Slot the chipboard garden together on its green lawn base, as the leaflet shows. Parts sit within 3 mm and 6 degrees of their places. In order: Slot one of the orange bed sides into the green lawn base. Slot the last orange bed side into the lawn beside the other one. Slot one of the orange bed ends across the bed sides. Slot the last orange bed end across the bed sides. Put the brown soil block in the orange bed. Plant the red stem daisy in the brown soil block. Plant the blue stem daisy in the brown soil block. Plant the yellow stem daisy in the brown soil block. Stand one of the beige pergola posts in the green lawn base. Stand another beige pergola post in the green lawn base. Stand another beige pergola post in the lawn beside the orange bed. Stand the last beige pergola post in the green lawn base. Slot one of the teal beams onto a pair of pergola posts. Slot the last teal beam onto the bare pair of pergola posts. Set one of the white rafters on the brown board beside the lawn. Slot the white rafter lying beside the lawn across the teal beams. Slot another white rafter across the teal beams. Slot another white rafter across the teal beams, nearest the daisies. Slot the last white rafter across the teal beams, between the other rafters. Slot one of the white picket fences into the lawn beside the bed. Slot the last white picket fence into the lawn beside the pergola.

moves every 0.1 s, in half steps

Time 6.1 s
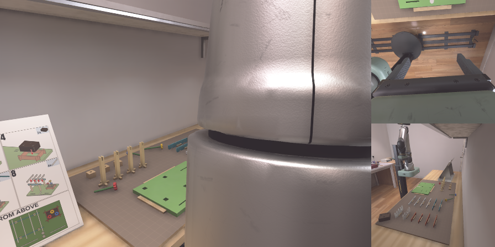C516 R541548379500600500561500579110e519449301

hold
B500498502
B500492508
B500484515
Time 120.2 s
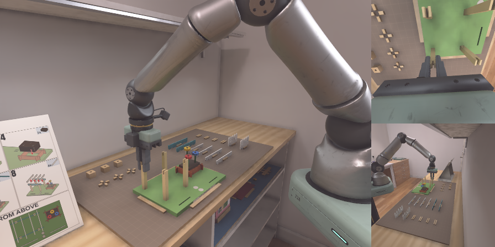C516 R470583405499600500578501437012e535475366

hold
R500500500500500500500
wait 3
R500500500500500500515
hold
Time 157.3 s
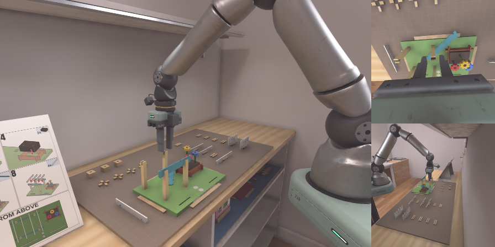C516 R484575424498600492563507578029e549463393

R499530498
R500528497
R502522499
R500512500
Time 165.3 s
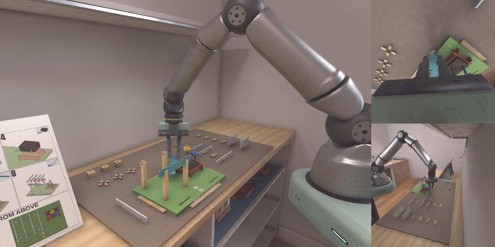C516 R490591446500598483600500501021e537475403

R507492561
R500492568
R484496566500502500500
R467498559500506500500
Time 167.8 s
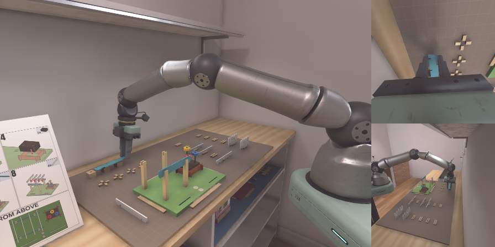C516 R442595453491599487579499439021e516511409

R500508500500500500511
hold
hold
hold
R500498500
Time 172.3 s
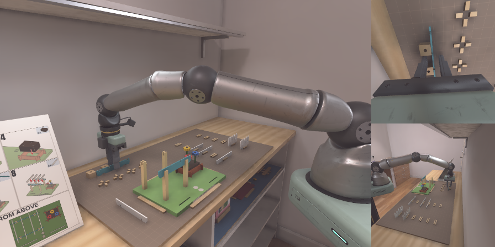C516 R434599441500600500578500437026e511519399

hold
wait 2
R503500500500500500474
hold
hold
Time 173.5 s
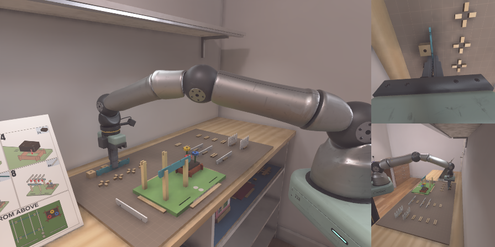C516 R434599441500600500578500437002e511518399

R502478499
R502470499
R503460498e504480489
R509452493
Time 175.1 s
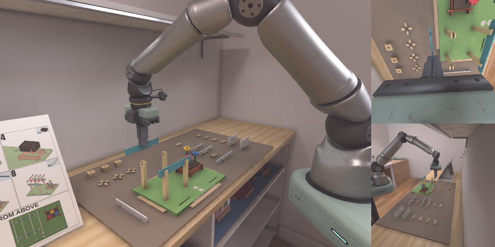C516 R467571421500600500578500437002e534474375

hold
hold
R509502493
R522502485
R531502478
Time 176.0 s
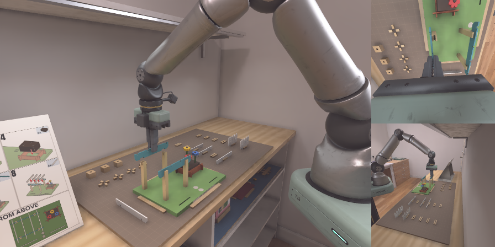C516 R476572414500600500578500437002e541468371

R506504495
R502508499
R500512500498500501500
R501512502487500510500
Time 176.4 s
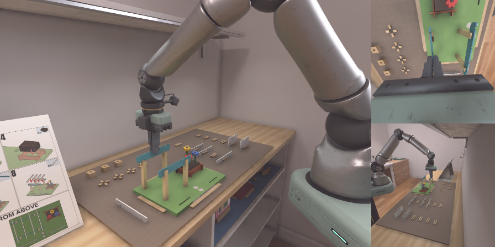C516 R477574414500600500578500437002e541468371

R501508502478500517500
R501508502483500514500
R500514500
R499512498503500498500
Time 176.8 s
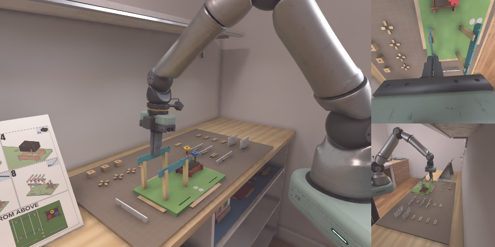C516 R477575414491599489578500437002e543466377

R499508498508500494500
R499506498506500495500
hold
hold
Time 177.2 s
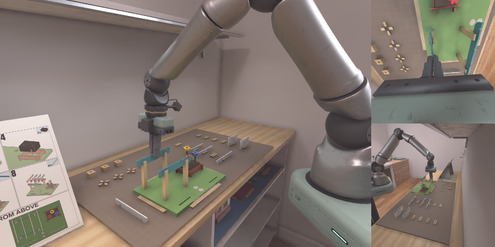C516 R477576414494600492578500437002e542467375

R501502502502500499500
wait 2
R501500502
R502500503502500499500
hold
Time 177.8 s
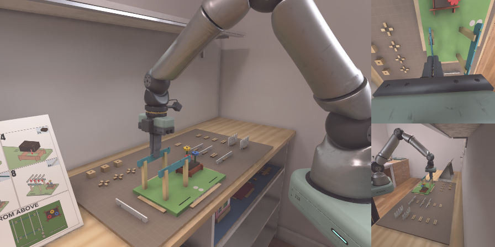C516 R477576414495600493578500437002e542468375

hold
R501500504
R502500506
R504500505
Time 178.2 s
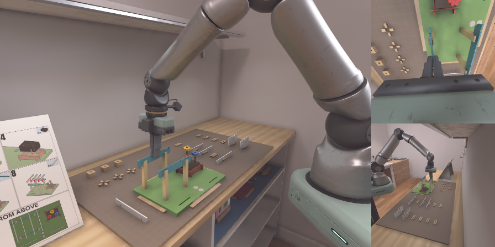C516 R477576414495600493578500437002e541468375

hold
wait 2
R502500503502500499500
R502500503503500498500
R502504503508500494500
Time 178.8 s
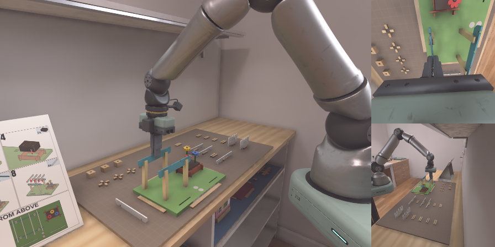C516 R477576415495600494578500437002e542468374

R500506500511500491500
R499504498508500494500
hold
hold
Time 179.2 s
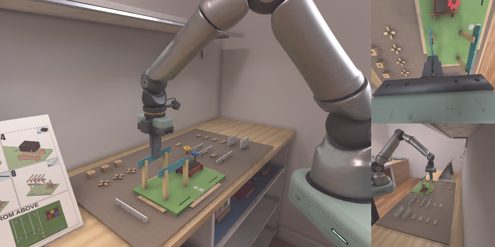C516 R477577415499600499578500437002e540469372

R499506498502500499500
R496506495503500498500
R494506492
R493508491
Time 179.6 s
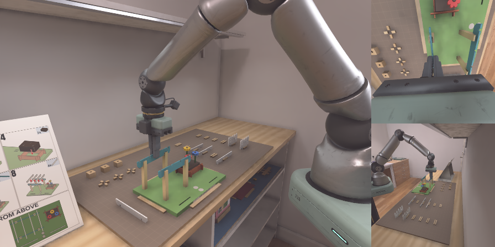C516 R477577414500600500578500437002e540469371

R496510495
R499512496
hold
hold
R498500501
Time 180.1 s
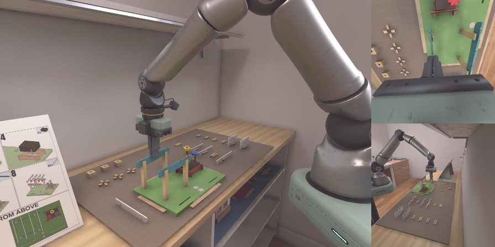C516 R476577414500600500578501437002e540470371

hold
hold
hold
R502500499500500500520
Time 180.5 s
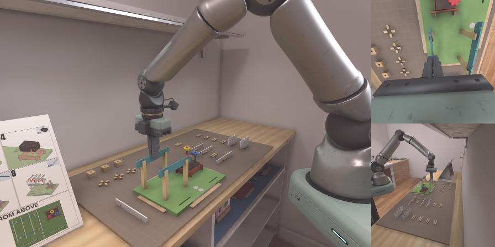C516 R476577414500600500578500437002e539470371

hold
R500500500
hold
hold
R500494497
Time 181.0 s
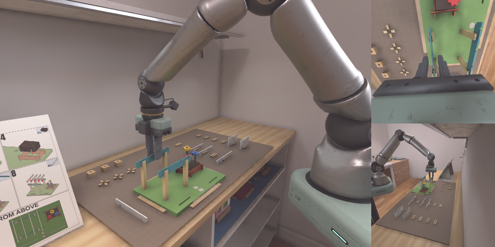C516 R476577414500600500578500437022e540470371

R500486497
R499480493500492500500
R495476484500480500500
R491476472500466500500
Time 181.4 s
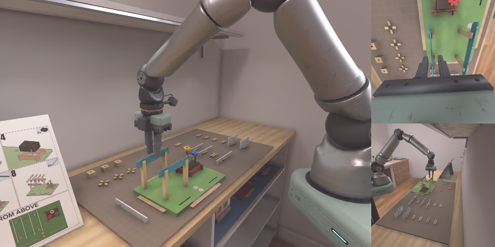C516 R476573412500600500582500443022e542468370

R487480464500454500500
R486486463500448500500
R485490461500446500500
R486494460500446500500
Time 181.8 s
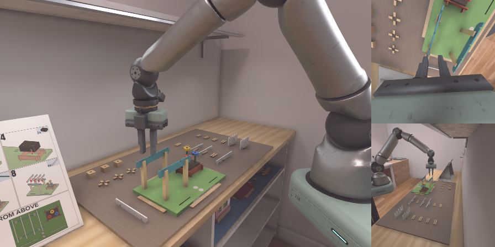C516 R473569404500600500597500478022e544466370

R486498460500448500500
R485502461500448500500
R485506461500446500500
R486510460499446498500
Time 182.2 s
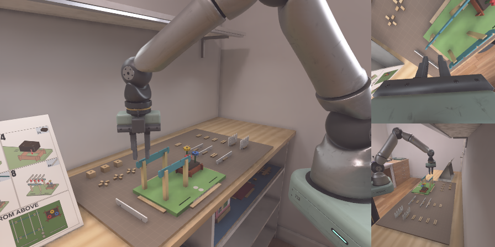C516 R470570395500600500598500519022e544466370

R486514460499448498500
R486520460500448500500
R486528460500448500500
R487540461500450500500
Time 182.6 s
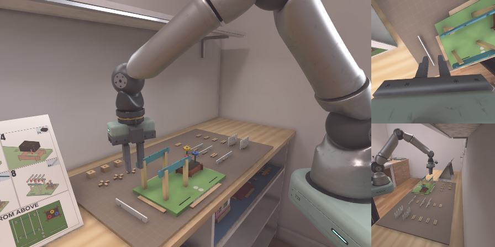C516 R467574386500600500583500556022e542468369

R487554464500454500500
R491562472500464500500
R494564482498476501500
R497552492498488501500
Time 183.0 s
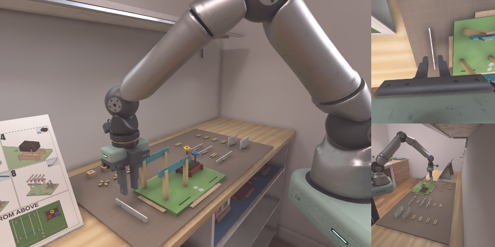C516 R465587380500600500564500577022e536474369

R499534498
R500518500
R500506500
hold
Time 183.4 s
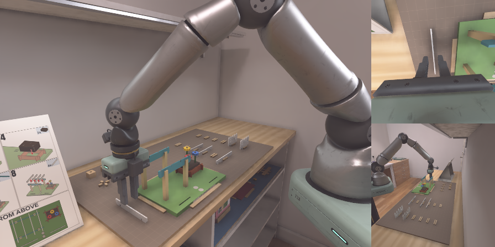C516 R464592379500600500563500578022e533476369

hold
R500484500
R502464503500496500500
R504440512500486500500
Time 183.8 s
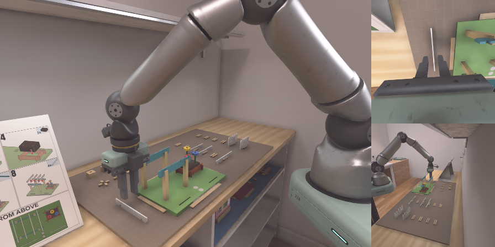C516 R465587380500600500561500580022e535474369

R507424522502474499500
R512428531502460499500
R515444539502450499500
R516460546500446497500
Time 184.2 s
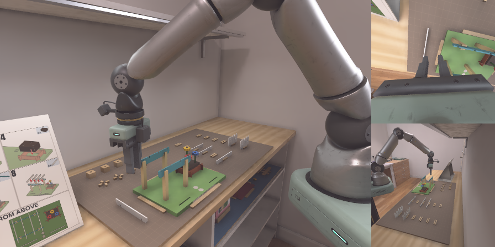C516 R467572388500600501532499595022e543467375

R517472545500444497500
R516482543502444499500
R516486543502446499500
R516490543500446497500
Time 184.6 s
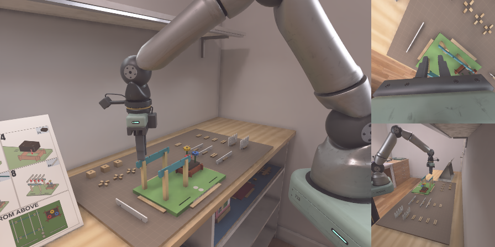C516 R471568397501600502490498600022e547463382

R517494545500444497500
R517498545500444497500
R516500543500446497500
R516504543500446497500
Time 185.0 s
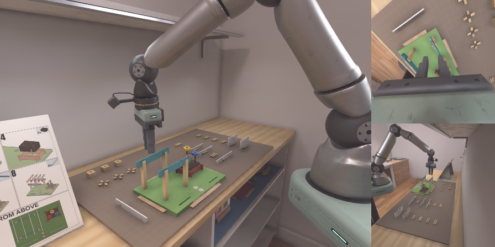C516 R475568407502600503450499587022e549462388

R516506543500446497500
R514508537499452498500
R512512531499460498500
R507514522500474500500
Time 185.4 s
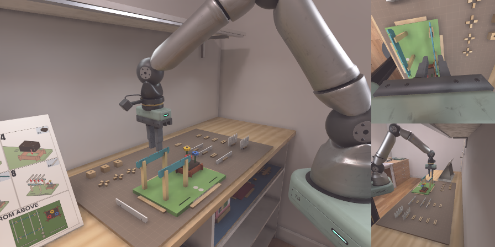C516 R478570415503600503424500565022e550462394

R503516510500488500500
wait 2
R500500500500500500500
hold
R500502500
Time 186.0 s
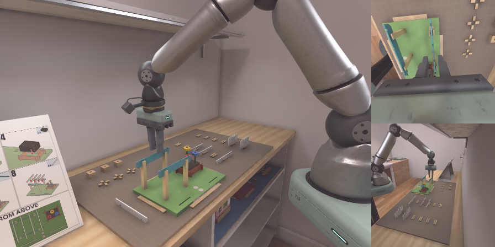C516 R478572415503600503422500563022e549463395

R498512501
R498522501
R498522501
R500516503
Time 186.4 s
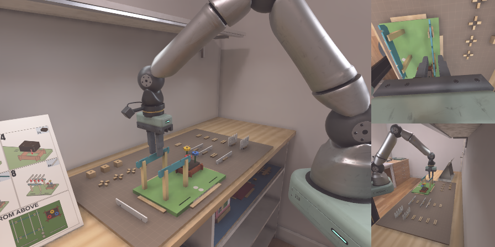C516 R478575416503600503422500563022e547464395

R498510501
R500504500
hold
R500500500500500500478
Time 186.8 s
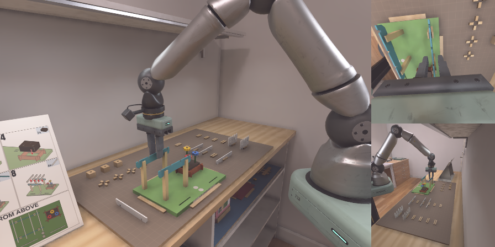C516 R478577416503600503422500563022e547464396

hold
hold
hold
hold
R500500500502500499500
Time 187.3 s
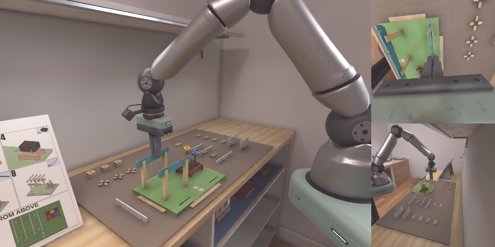C516 R478577416503600503422500563003e547464396

R501500502503500498500
R502500503
R505500506
hold
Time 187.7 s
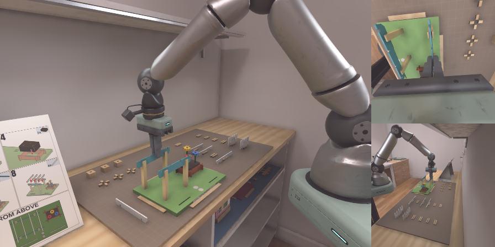C516 R478577416503600504422500563003e547465395

hold
hold
R501500502500500500500
R501500502498500501500
R501502502495500504500
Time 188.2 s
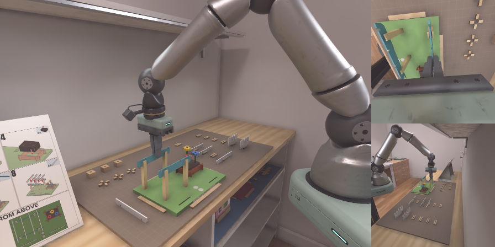C516 R478577416503600503422500563003e547464396

R500504500494500505500
R500504497495500504500
R498502494
R498502491
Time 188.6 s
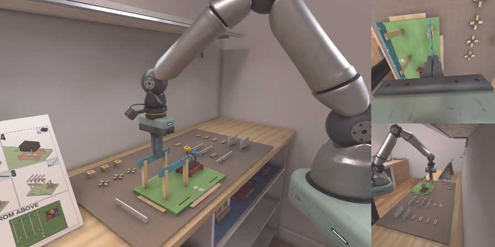C516 R479577416501600500422500563003e548464397

R497504490
R497506492
R498508497
hold
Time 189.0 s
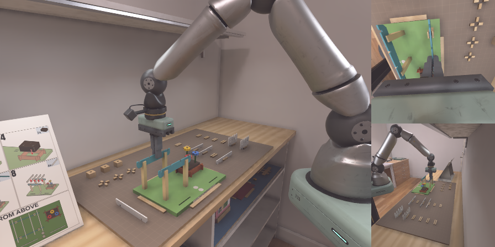C516 R478577415501600501422500563003e548464397

hold
R500500500500500500500
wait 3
R500500500500500500520
hold
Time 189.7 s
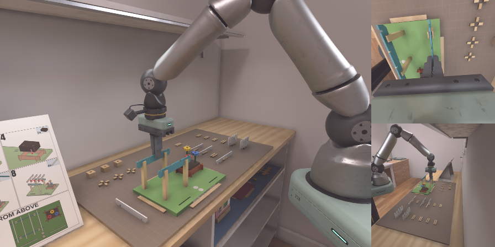C516 R478577415501600501422500563013e548464397

hold
hold
R499496498
R499488498498500501500
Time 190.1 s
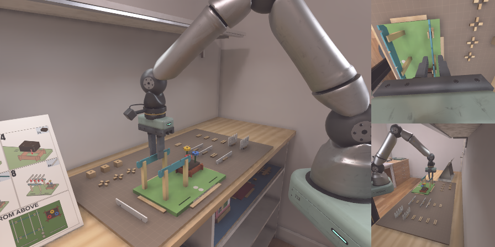C516 R478577415500600500422500563023e548464397

R498480494498504501500
R496474488500516500500
R491474476500530500500
R487478464500542500500
